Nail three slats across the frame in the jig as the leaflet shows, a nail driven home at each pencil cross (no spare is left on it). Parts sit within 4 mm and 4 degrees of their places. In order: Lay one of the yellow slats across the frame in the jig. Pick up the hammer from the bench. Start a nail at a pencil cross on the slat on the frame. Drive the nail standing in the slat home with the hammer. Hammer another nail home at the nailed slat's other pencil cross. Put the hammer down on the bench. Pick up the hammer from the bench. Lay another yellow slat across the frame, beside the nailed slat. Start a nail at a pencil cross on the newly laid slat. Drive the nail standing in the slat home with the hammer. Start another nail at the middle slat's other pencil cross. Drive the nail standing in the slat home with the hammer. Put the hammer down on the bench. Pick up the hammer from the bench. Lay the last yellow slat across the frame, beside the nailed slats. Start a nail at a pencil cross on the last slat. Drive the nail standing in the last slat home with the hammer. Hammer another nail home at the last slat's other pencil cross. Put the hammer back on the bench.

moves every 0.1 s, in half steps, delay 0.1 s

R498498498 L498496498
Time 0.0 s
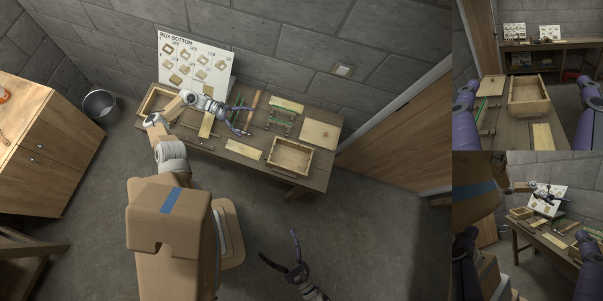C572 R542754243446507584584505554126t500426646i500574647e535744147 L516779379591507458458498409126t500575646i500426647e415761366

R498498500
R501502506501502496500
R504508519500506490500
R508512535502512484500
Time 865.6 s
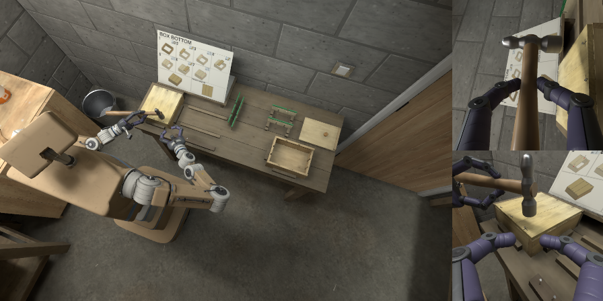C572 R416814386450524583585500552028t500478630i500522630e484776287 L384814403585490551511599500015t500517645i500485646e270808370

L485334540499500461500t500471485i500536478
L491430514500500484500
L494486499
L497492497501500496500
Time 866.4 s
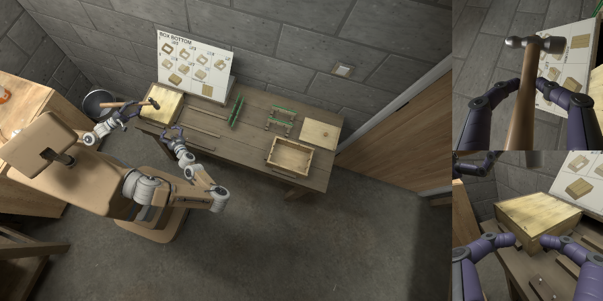C572 R416814386450524583585500552028t500478630i500522630e484776287 L382790409582474551531595499015t500517645i500485646e270805376

L497502495502500492500
L500520492502500500500
L509626469501500531500
L516696450501500549500e509522461
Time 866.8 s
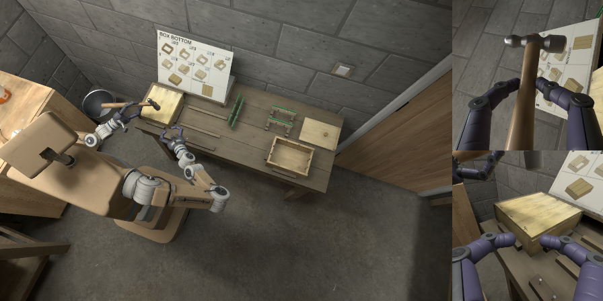C572 R416814386450524583585500552028t500478630i500522630e484776287 L382792408581471551534594500015t500517645i500485646e270806374

L501538486500500510500e501502496
L486338536499500461500t500474487i500540475e493478537
L483336537499500461500t500472486i500537477
L492454508501502488500i500539475
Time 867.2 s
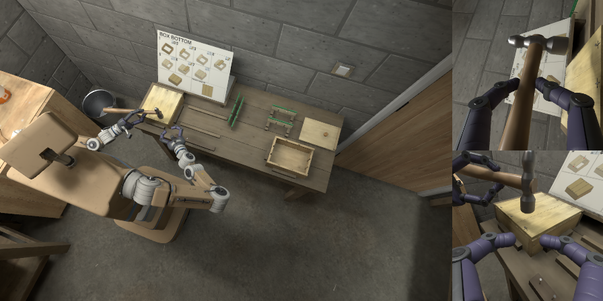C572 R416814386450524583585500552028t500478630i500522630e484776287 L383799407582476551528596500015t500516645i500484647e271807373

L507614471502500527500
L514696450501500549500e511526460
L502542484500500510500e503506495
L485334538499500459500e495480538
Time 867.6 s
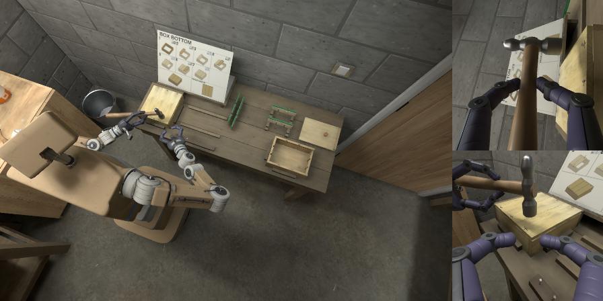C572 R416814385450524583585500552028t500478630i500522630e484776287 L384816402585488550514599500015t500518646i500486645e271809371

L485334540499500459500i500536477
L491446510499500485500
L507616469502500529500
L514698448503500550500e509522459
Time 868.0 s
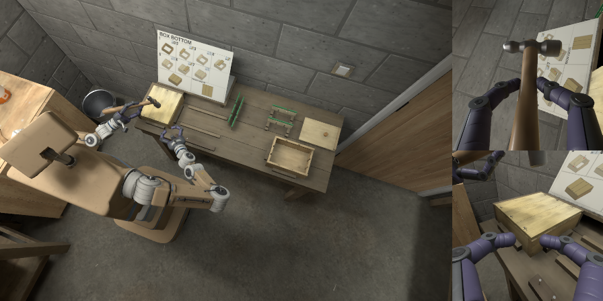C572 R416814386449524583585500552028t500478630i500522630e484776287 L382792408581471551533594500015t500518646i500486646e270806375

L501538486500500508500e503504495
L485336538499500459500e493480537
L484334542499500459500
L492452508499500487500
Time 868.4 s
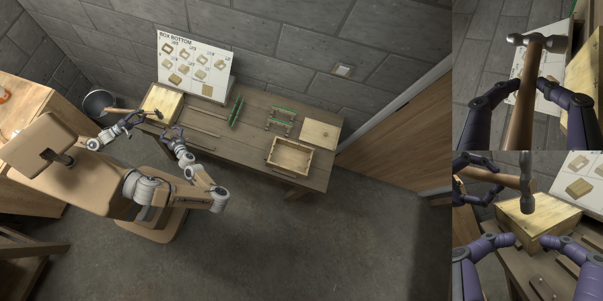C572 R416814386450524583585500552028t500478630i500522630e484776287 L382799407583476551528596501015t500517645i500485646e270807373

L507616469500500529500
L514696448503500550500e509522459
L501534488502500509500e503502497
L485336538499500459500e493478537
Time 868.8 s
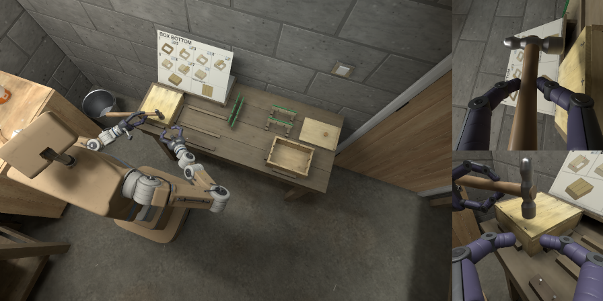C572 R416814386450524583585500552028t500478630i500522630e484776287 L384815403585487551515599501015t500517645i500485646e271809370

L484328542497500458500i500535479
L491448510499502485500i500537477
L507616469502500527500
L514696448503500550500e511526460
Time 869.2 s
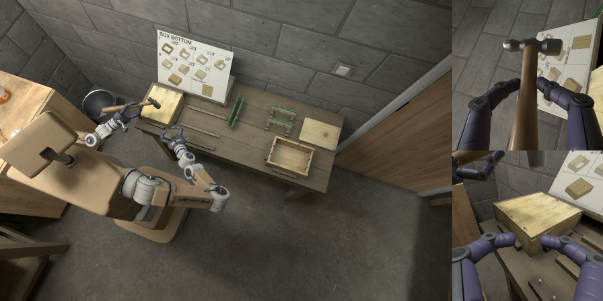C572 R416814386449524583585500552028t500478630i500522630e484776287 L382793408581472551533594500015t500518646i500486646e270806375

L501534486500500508500e503504497
L485336538497500458500e495480538
L484334542499500459500
L491428514
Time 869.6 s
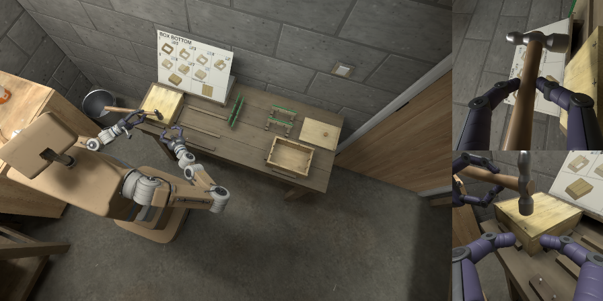C572 R416814386450524583585500552028t500478630i500522630e484776287 L383800406583476551527596500015t500517645i500485646e270807373

hold
hold
hold
hold
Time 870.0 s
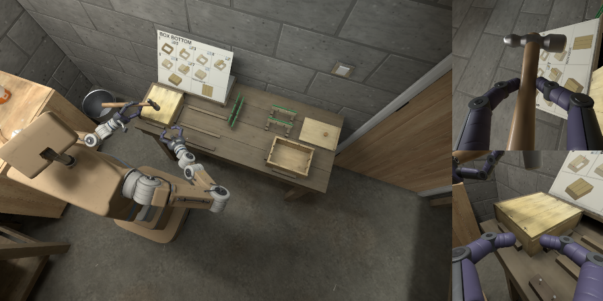C572 R416814386450524583585500552028t500478630i500522630e484776287 L381791408581470551534594500015t500517645i500485646e270806375

L500496502498500500500
L500494502496500501500
L498494502
hold
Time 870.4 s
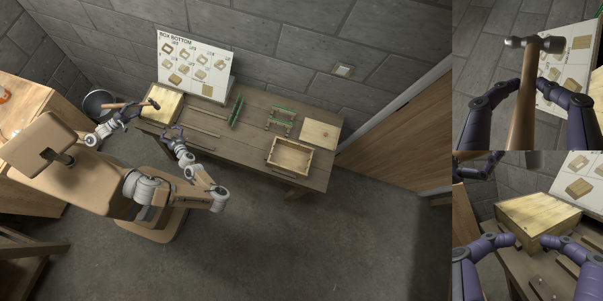C572 R416814386450524583585500552028t500478630i500522630e484776287 L382791409581472551533594499015t500517645i500485646e270806375

hold
hold
L509624469501500531500
L516710446502500554500e510526455
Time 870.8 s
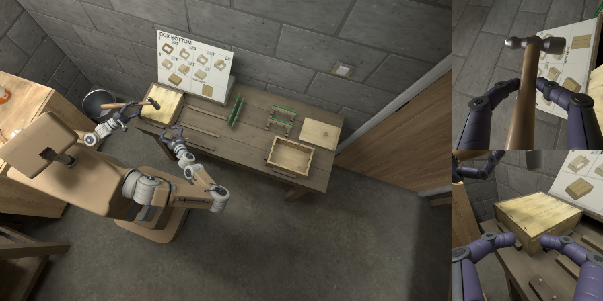C572 R416814386450524583585500552028t500478630i500522630e484776287 L382791409581472551533594499015t500517645i500485646e270806376

L500544484500500510500e501504494
L486340536497500460500i500540475e493478537
L485334540497502460500i500536477
L494456507501502488500i500538475
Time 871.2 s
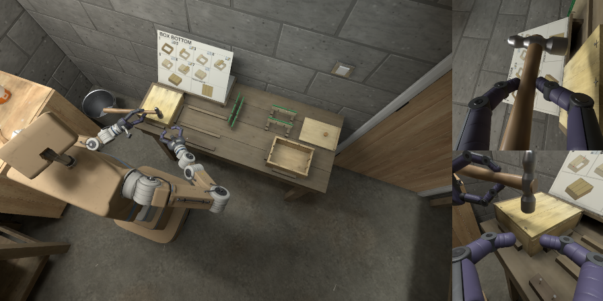C572 R416814386450524583585500552028t500478630i500522630e484776287 L382799407583478552527596498015t500517645i500485647e270807374

L507616471502500527500
L514696448503500550500
L499536485502500509500i500536478e501504494
L486338536497500458500i500538476e495478540
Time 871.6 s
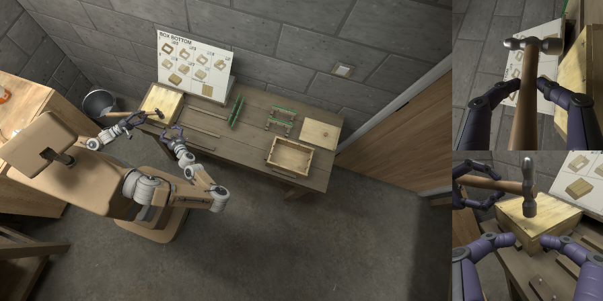C572 R416814386450524583585500552028t500478630i500522630e484776287 L384815403585489551514599499015t500517645i500485646e271809370

L484334542497500460500i500535479
L491446510499500487500i500537477
L507614469502500527500
L514696448503500548500e511526460
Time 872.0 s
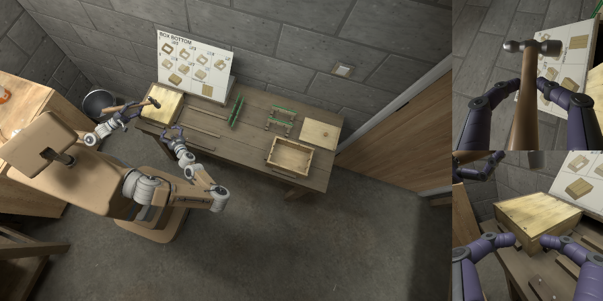C572 R416814386449524583585500552028t500478630i500522630e484776287 L382793409582474551531595498015t500517646i500485646e270806375

L501542486502500511500e503504495
L485340538499500461500e495478538
L484328542497500458500
L492456506499500487500
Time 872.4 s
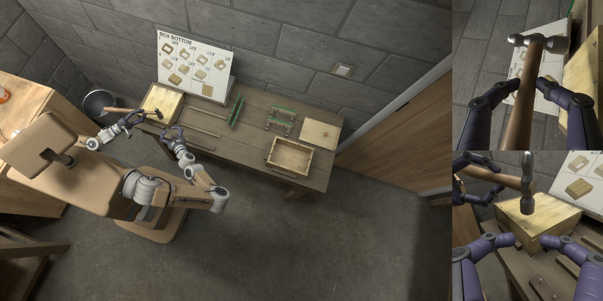C572 R416814386450524583585500552028t500478630i500522630e484776287 L383799407583478551527596499015t500517645i500485646e270806374

L507614469502500527500
L514694450503500548500e511524460
L501534488502500509500e503504497
L486340536499500461500e493480537
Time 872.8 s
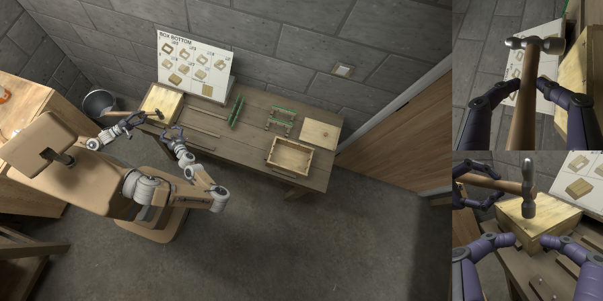C572 R416814385450524583585500552028t500478630i500522630e484776287 L384816403585489551513599499015t500518646i500486646e271808371

L485336540497500460500
L494454509499500487500
L507616469502500529500
L514694450503500550500e509524459
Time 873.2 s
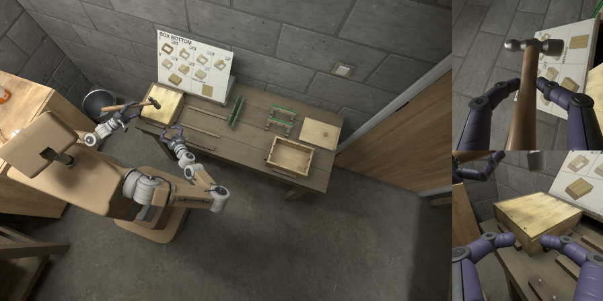C572 R416814386449524583585500552028t500478630i500522630e484776287 L382793409582474552532595498015t500517646i500485646e270806375

L499540485502500509500e501502494
L486338536499500459500e493478537
L485336540499500461500
L494454509499502487500
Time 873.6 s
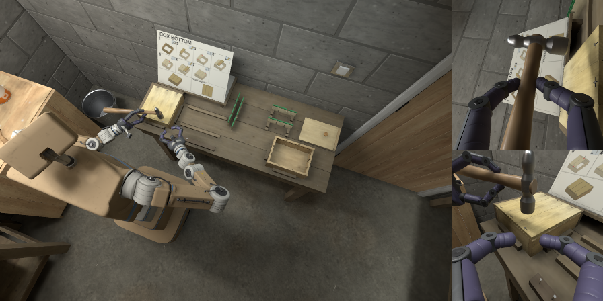C572 R416814386450524583585500552028t500478630i500522630e484776287 L383799407583478552527596499015t500517645i500485646e270807374

L507616469500500527500
L514694450503500548500
L499536485502500511500e501504496
L485336538499500461500i500539475e494476544
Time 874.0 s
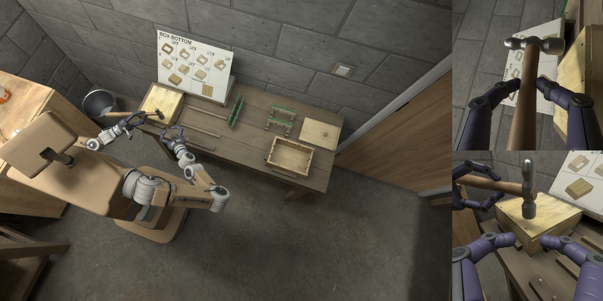C572 R416814386450524583585500552028t500478630i500522630e484776287 L384815403585488551514599499015t500517645i500484646e271809370

L484334542497500458500t500471485i500536478
L491438512500500484500i500538476
L498518491501500504500
L502552482501500513500
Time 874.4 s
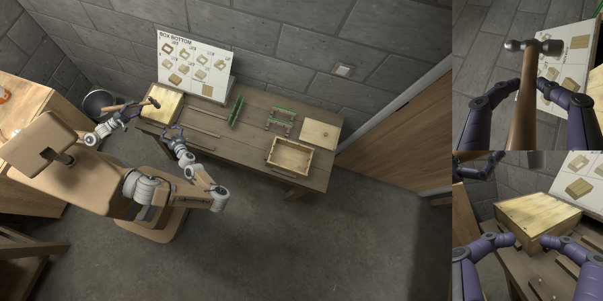C572 R416814386449524583585500552028t500478630i500522630e484776287 L382791409581473551533595498015t500517645i500485646e270806376

L502560482501500515500
L501550486501500513500
L500530492
hold
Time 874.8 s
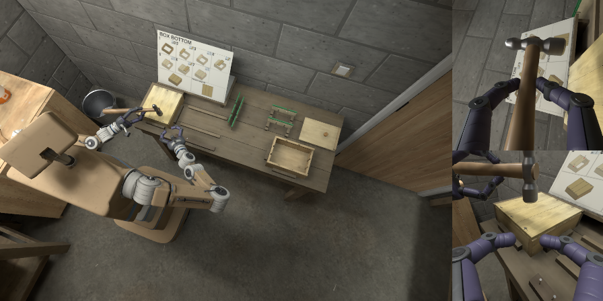C572 R416814386450524583585500552028t500478630i500522630e484776287 L382804406584481551522597499015t500517645i500485646e270807372

L498496498
L498496498500500500500
hold
hold
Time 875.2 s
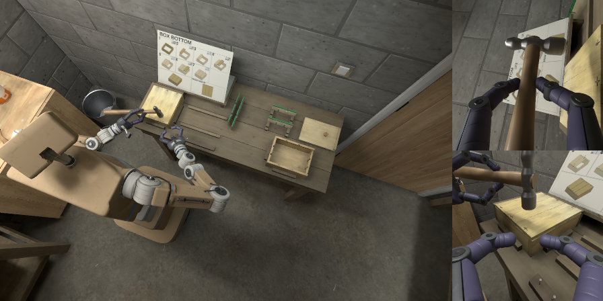C572 R416814386450524583585500552028t500478630i500522630e484776287 L383805405584482551521598499015t500517645i500485646e270808372

L496468501502500490500
L491442504506500485500
L491432504506500483500e501492515
L491438502506500483500e505494513
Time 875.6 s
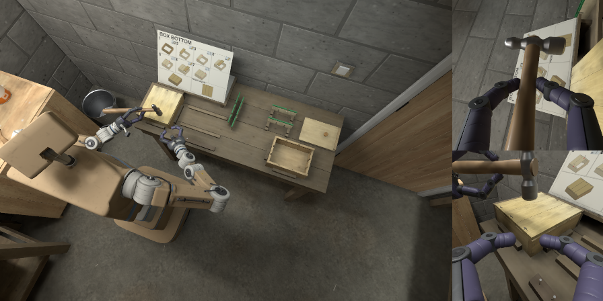C572 R416814386450524583585500552028t500478630i500522630e484776287 L382799406583477551526597500015t500517645i500485646e269807373

L494456501
hold
L498494500501500496500
hold
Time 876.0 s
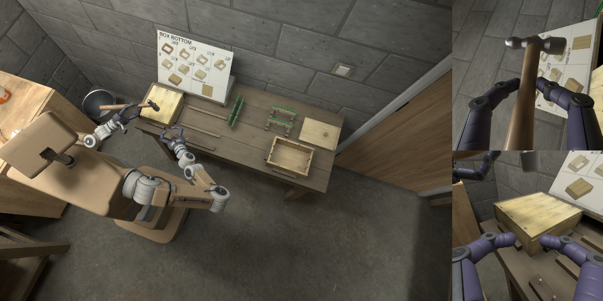C572 R416814386450524583585500552028t500478630i500522630e484776287 L381791407581471550533595503015t500517645i500485646e270806375

hold
L513624470497498532500
L522710450494498554500e514526456
L502544484500500510500e503504495
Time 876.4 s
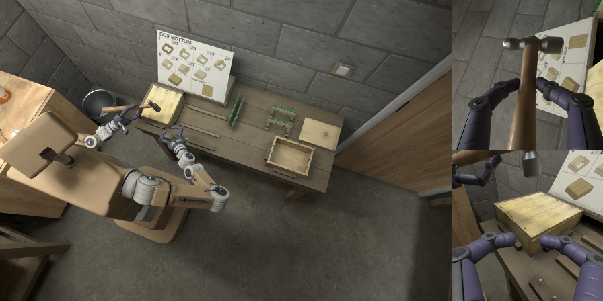C572 R416814386450524583585500552028t500478630i500522630e484776287 L383802405583478551524597502015t500517645i500486646e270808372

L482340535503502460500e489478539
L479334538503502460500
L490448510501500488500
L511616470498498528500
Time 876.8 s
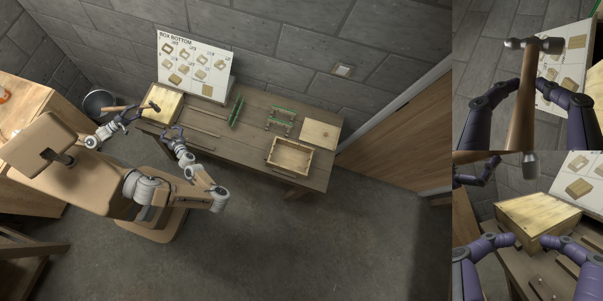C572 R416814386450524583585500552028t500478630i500522630e484776287 L381792407581471550532595503015t500517645i500485646e270806374

L522696450497500549500e516524458
L503540486500500510500e503502497
L479338536503500460500t500474487i500540474e491478539
L479338536503502460500t500472486i500537476
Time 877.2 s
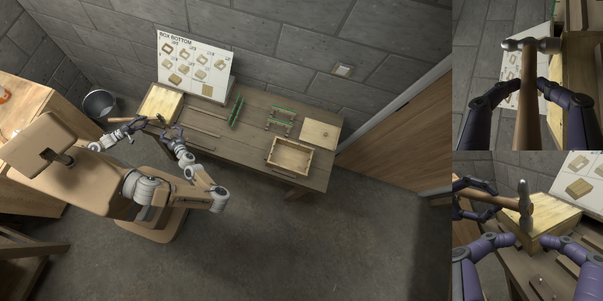C572 R416814385450524583585500552028t500478630i500522630e484776287 L384812402585485551516599502015t500518646i500486646e271809370

L490448510501500486500
L511614472498500528500
L522696450497500549500e516526458
L501538486500500508500e503504495
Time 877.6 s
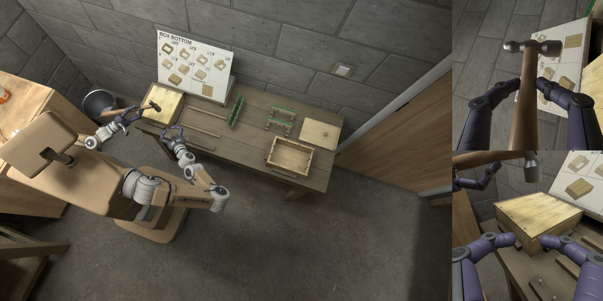C572 R416814386450524583585500552028t500478630i500522630e484776287 L383810403585484551518598501015t500518646i500486646e271809369

L479334536503500460500e490478537
L481334539503500460500i500535478e492478537
L491450510501500486500
L511616472498500528500
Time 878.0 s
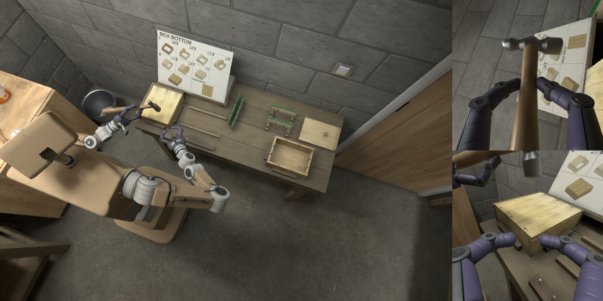C572 R416814386450524583585500552028t500478630i500522630e484776287 L381792406581471550532595503015t500518646i500487645e270806374

L520696449495500548500e514526458
L501536486500500508500e503504495
L482338535505500460500e492480537
L480330541503500460500
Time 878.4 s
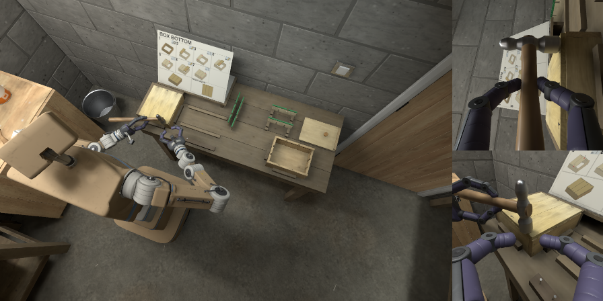C572 R416814385450524583585500552028t500478630i500522630e484776287 L383813401585485551516599502015t500519646i500487645e271809370

L489440512
L497518493500500502500
L502550482499500512500
L504560482501500515500
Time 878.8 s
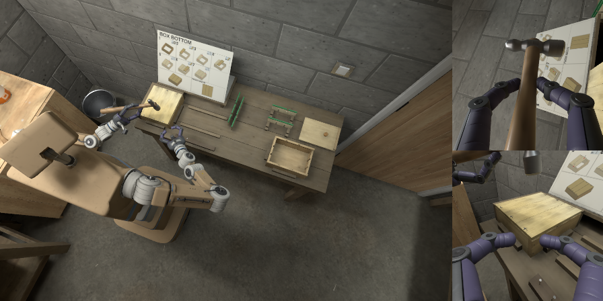C572 R416814386450524583585500552028t500478630i500522630e484776287 L381794406582472551531595502015t500518646i500486646e270807374

L503552486499500512500
L502530492498500508500
hold
hold
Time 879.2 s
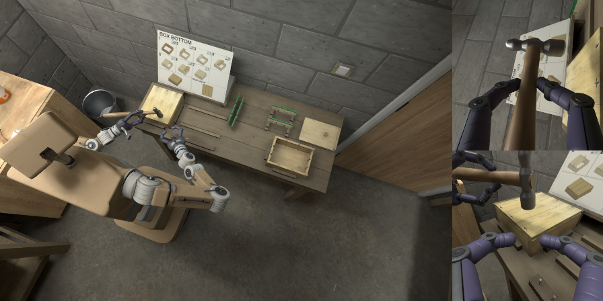C572 R416814386450524583585500552028t500478630i500522630e484776287 L382805404584480551522598502015t500518646i500486646e270808371

hold
hold
R526496477504514501500t500505500i500496501 L504460509
R553492457507526504500 L510426519e508482537
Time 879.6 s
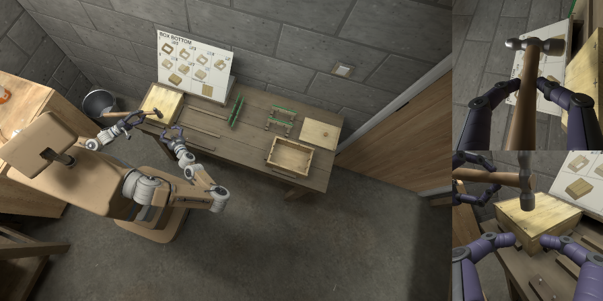C572 R416814386450524583585500552028t500478630i500522630e484776287 L382805403584481551521598502015t500518646i500486646e270808371

R566492445507532504500i500495501 L517414526
R563494449510532502500t500503500i500495500 L521422534
R555498455510532502500t500498499i500499499 L528436547501496496500
R550508462508530502500t500503498i500492496 L533454561503494495500
